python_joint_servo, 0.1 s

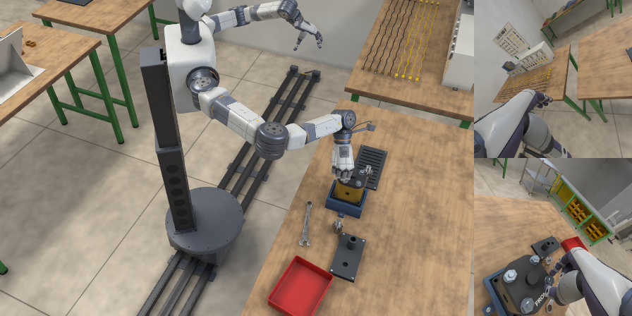R joints 93 62 -105 89 62 -100 128, 536 -497 180, 1 0 -100, -18 -98 0, 8, tips 15 30 124, 15 63 126, 6 43 73, -10 40 65, -21 39 59. L joints 69 45 -53 108 52 -93 49, 591 205 297, 0 0 -100, -100 0 0, 96, tips 15 12 123, 21 -106 124, 4 -106 125, -13 -107 122, -28 -104 102. Torso joints 815. Base. Camera 10 -1438 1372, 9 68 -73, 99 -17 -3
right.servo_j([1.628, 1.077, -1.830, 1.550, 1.089, -1.753, 2.228])
right.gripper.move(0.008)
right.move_thumb(0.015, 0.030, 0.124)
right.move_index(0.015, 0.063, 0.126)
right.move_middle(0.006, 0.043, 0.073)
right.move_ring(-0.010, 0.040, 0.065)
right.move_little(-0.021, 0.039, 0.059)
left.servo_j([1.207, 0.777, -0.917, 1.888, 0.901, -1.620, 0.859])
left.gripper.move(0.096)
left.move_thumb(0.015, 0.012, 0.123)
left.move_index(0.021, -0.106, 0.124)
left.move_middle(0.004, -0.106, 0.125)
left.move_ring(-0.013, -0.107, 0.122)
left.move_little(-0.028, -0.104, 0.102)
torso.move(0.815)
base.move(0.000, 0.000, 0.000)

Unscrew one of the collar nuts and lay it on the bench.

right.servo_j([1.596, 1.009, -1.793, 1.428, 1.176, -1.856, 2.385])
right.gripper.move(0.003)
right.move_thumb(0.015, 0.033, 0.124)
right.move_index(0.015, 0.060, 0.126)
right.move_middle(0.006, 0.044, 0.075)
right.move_ring(-0.010, 0.040, 0.066)
left.servo_j([1.207, 0.778, -0.916, 1.890, 0.902, -1.620, 0.859])
